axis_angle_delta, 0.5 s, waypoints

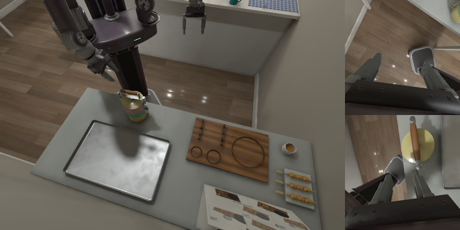R 352 -134 301, 4 32 -95, 73 -65 -20, 47. L 277 368 322, 29 -15 -95, -41 -91 2, 94. Base. Camera 976 -122 890, -43 21 -88, 46 89 -1

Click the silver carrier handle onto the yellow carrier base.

done
